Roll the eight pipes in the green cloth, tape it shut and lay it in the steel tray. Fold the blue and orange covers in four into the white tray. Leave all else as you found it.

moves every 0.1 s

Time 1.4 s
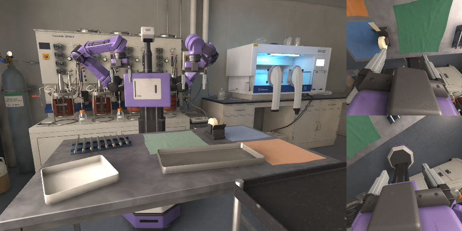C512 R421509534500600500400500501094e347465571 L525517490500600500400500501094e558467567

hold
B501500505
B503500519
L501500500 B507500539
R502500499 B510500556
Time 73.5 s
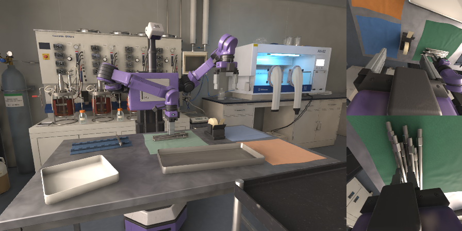C512 R495580501500600500528500404018e417498488 L565517490500600500404500472094e575467574

R500493500e498499500
R499487500e496497500
R499477500500501500500
R497473499500502500500
R491474497500505500500
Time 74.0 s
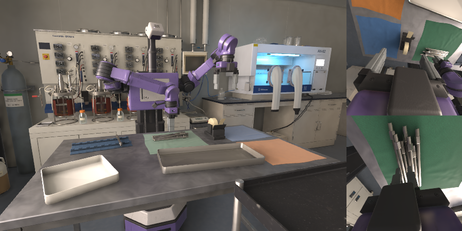C512 R495575501500600500527500404018e415495488 L565517490500600500404500472094e575467574

R484479494500509500500
R475487491500515500500e474489501
R469494488500520500500
R465499487500522500500
R464500486500523500503
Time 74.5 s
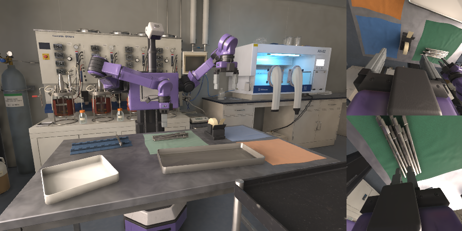C512 R485568497500600499505499400018e404490489 L565517490500600500404500472094e575467574

R463500486500523500500e464494505
R463500486501523500500e464496506
R463500486501523500500e464498507
R463500486500523501500e465496509
R463500486500523501500e466498510
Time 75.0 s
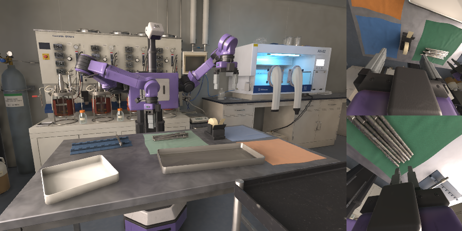C512 R469568491501600500471500404021e389487492 L565517490500600500404500472094e575467574

R463500487500523501500e466499511
R463500486500523500500e466499513
R464500486500524500500e466500514
R463500486500523500500e467502515
R464499486500523501503e468504515
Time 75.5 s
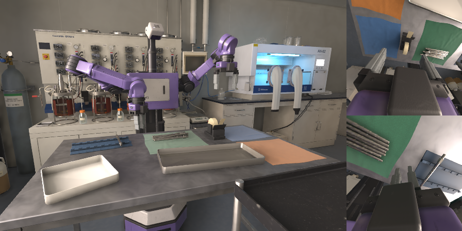C512 R453568485501600500440500420021e374488498 L565517490500600500404500472094e575467574

R463500486500523501500
R463500486500523501500
R464501486500523500500
R466502487500522500500
R470505489500519500500
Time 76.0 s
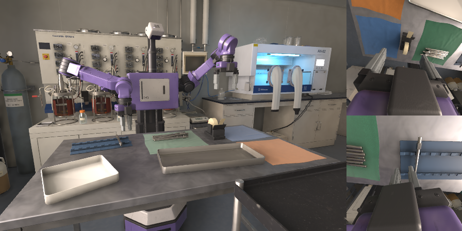C512 R437569479501600500416500445024e361490505 L565517490500600500404500472094e575467574

R475508491500516501500e484511510
R482513493500511501500
R488517495500508501500
R494521497
R497523499500502500500
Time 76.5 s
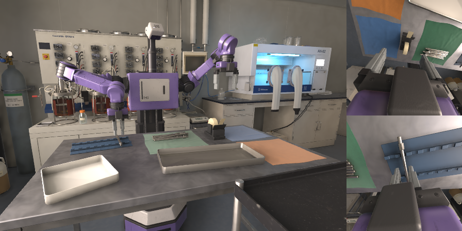C512 R429574476500600500408500460024e356494508 L565517490500600500404500472094e575467574

R499521500
R500516501
R500509500
R500504500
hold
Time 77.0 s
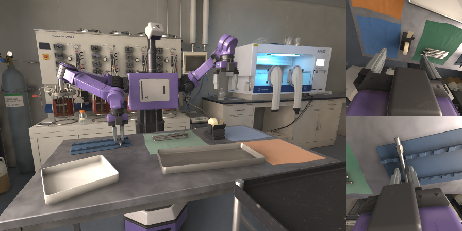C512 R429581476500600500408500461024e357496506 L565517490500600500404500472094e575467574

hold
R500500500500500500476
hold
hold
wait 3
R500494500
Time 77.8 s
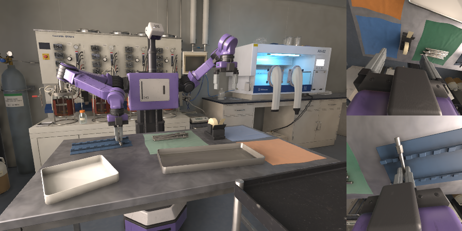C512 R429581476500600500408500461009e357496506 L565517490500600500404500472094e575467574

R500488500
R501478501
R502473501500499500500e495495506
R506473502500496500500
R511477504500492500500
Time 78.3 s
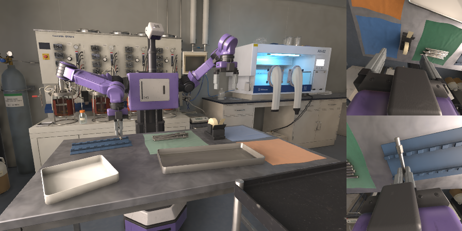C512 R430572476500600500409500459009e356494508 L565517490500600500404500472094e575467574

R518485506500487500500
R525491508500484500500
R530496510500481500500
R533498511500479500500
R533500511500478500500
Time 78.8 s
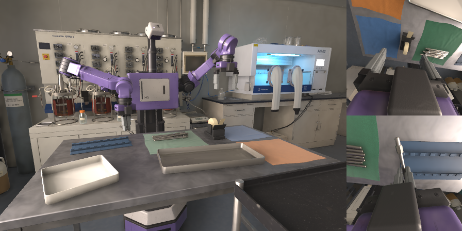C512 R439568479500600500419500442009e363489504 L565517490500600500404500472094e575467574

R533500511500478500500e527497483
R533500511500478499500
R533500511500478499500
R533500511500478499500
R533500511500478500500
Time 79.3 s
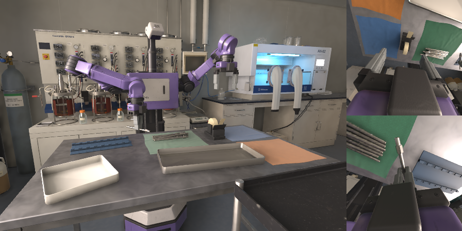C512 R454568484500600500445500417009e376487497 L565517490500600500404500472094e575467574

R534499511500478500500e530500488
R534499511500478500500e530503488
R533500511500479500500
R533500511500478499500
R533500511500478499500
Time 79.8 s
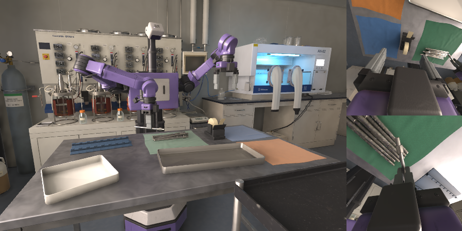C512 R469568489499600500475500403009e389488492 L565517490500600500404500472094e575467574

R533499511500478499500
R533500511500478500500e530508493
R533499511500479500500
R533500511500479500500
R532500510500479499500
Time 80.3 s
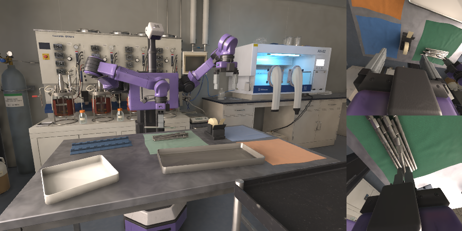C512 R482568493500600500504500400009e403490489 L565517490500600500404500472094e575467574

R528504509500481499500
R523508507500485499500
R515514505500490500500e516514497
R508519503
R502520501
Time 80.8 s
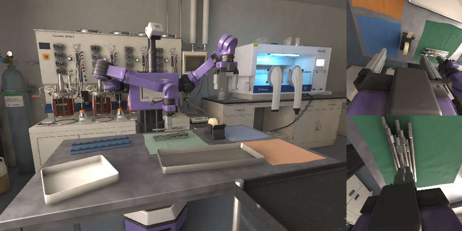C512 R493572496500600500528500404009e412495488 L565517490500600500404500472094e575467574

R500518500
R499512500
R500508500
R500504500
hold
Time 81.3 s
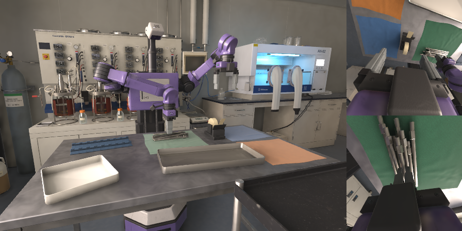C512 R493578496500600500528500404009e413497487 L565517490500600500404500472094e575467574

hold
hold
R499500500500500500510
R499500500500500500509
hold
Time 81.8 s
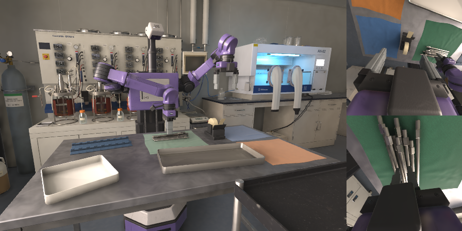C512 R493578496500600500528500404019e413497487 L565517490500600500404500472094e575467574

hold
hold
hold
R501499500500500500506
R501499500500500500517
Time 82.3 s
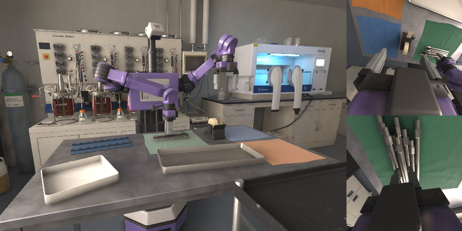C512 R493578496500600500528500404034e413497487 L565517490500600500404500472094e575467574

R501498500
R501498499500500500511
R502497499
R502497499500500500512
R502497499
